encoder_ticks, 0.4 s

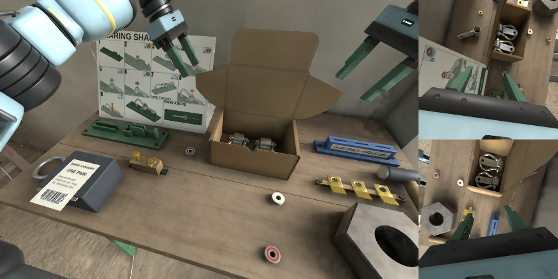R joints 136 28 -76 58 -72 103 -78, 628 -189 1044, -4 35 -94, 91 41 11, 69. L joints 135 23 -80 42 -67 97 -65, 676 188 1025, 0 -48 -88, -100 1 0, 69. Torso joints 310. Base. Head 14 44. Camera 224 20 1214, 70 18 -70, 24 -97 0
3599,2365,1183,2705,1231,3225,1158,69,3587,2310,1141,2522,1289,3153,1304,69,310,0,0,2048,2208,2549

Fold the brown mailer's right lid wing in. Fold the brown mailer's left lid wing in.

3578,2360,1197,2581,1256,3187,1281,69,3587,2310,1141,2520,1289,3153,1303,69,309,0,0,2048,2207,2549
